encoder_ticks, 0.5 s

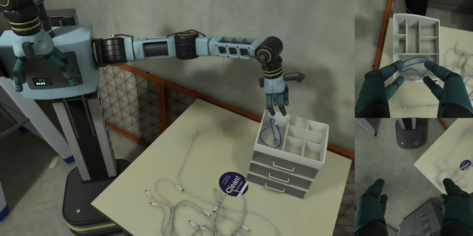R joints 140 -13 -102 41 -39 112 148, 403 77 1306, 0 0 -100, 0 100 0, 112, tips 19 -66 131, 19 66 131, -19 66 131, -19 -66 131. L joints 124 82 -108 44 -105 83 -75, 383 786 1087, 19 31 -93, 82 -57 -2, 40, tips 19 28 131, 19 -28 131, -19 -28 131, -19 28 131. Torso joints 709. Camera 1040 300 1698, -73 13 -67, 18 98 0
3645,1905,883,2514,1603,3319,3735,112,19,-66,131,19,66,131,-19,66,131,-19,-66,131,3459,2980,814,2548,854,2995,1194,40,19,28,131,19,-28,131,-19,-28,131,-19,28,131,709

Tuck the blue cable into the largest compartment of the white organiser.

3645,1904,883,2513,1603,3319,3735,112,19,-66,131,19,66,131,-19,66,131,-19,-66,131,3543,2946,743,2514,859,3025,1178,40,19,28,131,19,-28,131,-19,-28,131,-19,28,131,709
